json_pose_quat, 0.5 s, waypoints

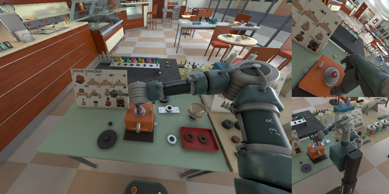R 482 75 199, 0 0 -100, 100 1 0, 59, tips 15 -4 124, 15 96 125, 6 44 74, -10 40 66, -22 39 59. Base. Head 6 46. Camera 134 6 635, 69 7 -72, 10 -99 0
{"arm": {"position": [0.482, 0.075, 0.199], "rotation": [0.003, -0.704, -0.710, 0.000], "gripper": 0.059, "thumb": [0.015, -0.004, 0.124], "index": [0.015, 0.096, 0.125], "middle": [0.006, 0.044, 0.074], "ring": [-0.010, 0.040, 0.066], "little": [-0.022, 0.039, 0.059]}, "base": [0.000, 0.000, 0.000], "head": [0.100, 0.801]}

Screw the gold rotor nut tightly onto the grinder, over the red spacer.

{"arm": {"position": [0.553, 0.076, 0.208], "rotation": [0.002, -0.671, -0.742, 0.003], "gripper": 0.024, "thumb": [0.015, 0.021, 0.124], "index": [0.015, 0.073, 0.125], "middle": [0.006, 0.044, 0.075], "little": [-0.021, 0.039, 0.059]}}
